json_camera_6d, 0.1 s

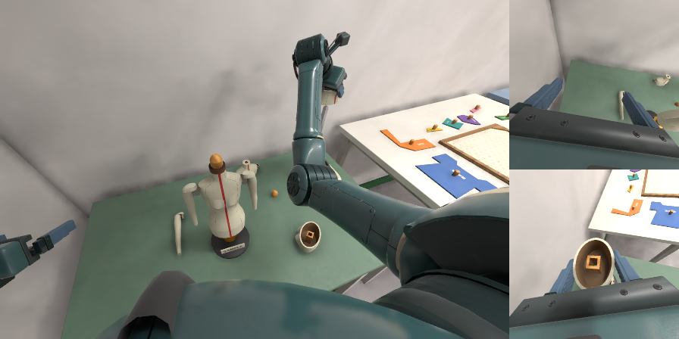R 237 -252 631, 52 7 85, 74 47 -49, 64. L -441 129 400, -22 -16 96, 96 -20 18, 110. Base. Head -21 45. Camera 1401, 0 -71 -71
{"right": {"position": [0.237, -0.252, 0.631], "rotation": [0.435, -0.880, -0.193, 0.737, 0.471, -0.485], "gripper": 0.064}, "left": {"position": [-0.441, 0.129, 0.400], "rotation": [-0.164, -0.967, -0.197, 0.962, -0.200, 0.185], "gripper": 0.110}, "base": [0.000, 0.000, 0.000], "head": [-0.366, 0.784]}

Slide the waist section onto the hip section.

{"right": {"position": [0.237, -0.254, 0.630], "rotation": [0.435, -0.880, -0.193, 0.737, 0.471, -0.485], "gripper": 0.054}, "left": {"position": [-0.441, 0.130, 0.400], "rotation": [-0.163, -0.967, -0.197, 0.962, -0.200, 0.185], "gripper": 0.110}, "base": [0.000, 0.000, 0.000], "head": [-0.365, 0.784]}
